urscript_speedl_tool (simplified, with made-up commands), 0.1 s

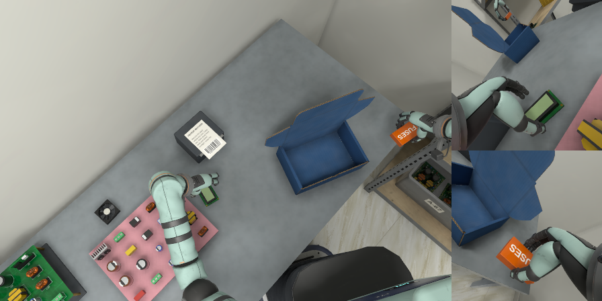R 523 942 393, 0 100 0, -53 0 85, 40, tips 12 9 104, 18 61 105, 4 62 105. L -71 1052 249, 0 100 0, -85 0 -53, 62, tips 12 -2 104, 17 -76 105, 4 -76 105. Base. Camera 1096, 0 94 33, 100 0 0

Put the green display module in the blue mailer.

right: speedl(in_tool([-0.007, 0.002, 0.003, 0.00, 0.00, 0.00]), a=5)
right: rq_move(174)
right: set_thumb([0.000, 0.000, 0.000])
right: set_index([0.000, 0.000, 0.000])
right: set_middle([0.000, 0.000, 0.000])
left: speedl(in_tool([0.002, -0.003, 0.043, 0.00, 0.00, 0.00]), a=5)
left: rq_move(67)
left: set_thumb([0.004, -0.024, 0.000])
left: set_index([0.000, 0.029, 0.000])
left: set_middle([0.000, 0.020, 0.000])
set_base([0.000, 0.000, 0.00])
